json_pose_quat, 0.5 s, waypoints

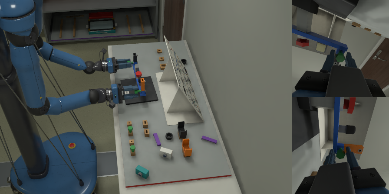R 503 -47 123, 100 5 -1, -1 27 96, 34. L 489 192 123, 100 6 0, -6 98 -19, 34. Base. Camera 387 -1350 1348, 9 71 -70, 99 -12 0
{"right": {"position": [0.503, -0.047, 0.123], "rotation": [0.550, 0.412, 0.577, 0.440], "gripper": 0.034}, "left": {"position": [0.489, 0.192, 0.123], "rotation": [0.705, -0.088, 0.702, -0.045], "gripper": 0.034}, "base": [0.000, 0.000, 0.000]}

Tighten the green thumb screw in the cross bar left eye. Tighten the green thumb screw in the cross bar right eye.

{"right": {"position": [0.503, -0.046, 0.123], "rotation": [0.703, 0.047, 0.705, 0.087]}, "left": {"position": [0.489, 0.193, 0.123], "rotation": [0.578, -0.444, 0.549, -0.411]}}
